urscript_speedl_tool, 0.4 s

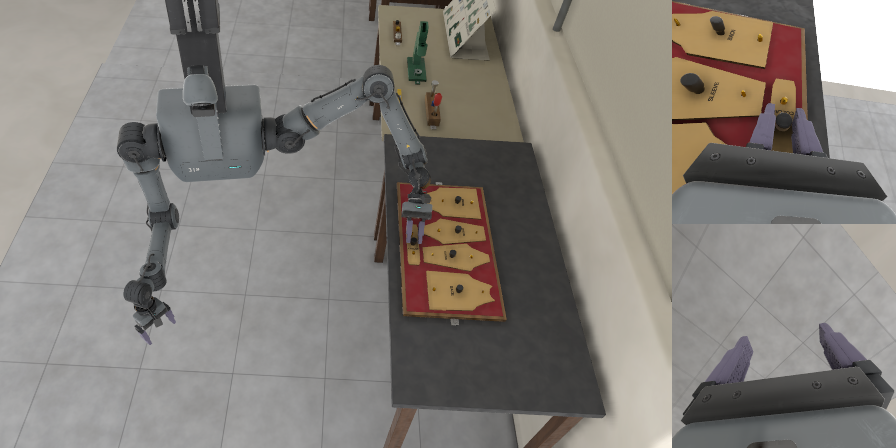R -521 1757 945, 16 98 -10, -63 3 -77, 94. L 334 1471 1149, -7 59 -81, -100 0 8, 27. Base. Camera 2315, 4 77 63, 100 -5 0

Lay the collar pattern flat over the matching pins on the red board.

speedl(in_tool([0.000, 0.000, 0.000, 0.00, 0.00, 0.00]), a=5) # right
rq_move(0) # right
speedl(in_tool([0.013, 0.000, -0.009, 0.00, 0.00, 0.00]), a=5) # left
rq_move(167) # left
set_base([0.000, 0.000, 0.000])
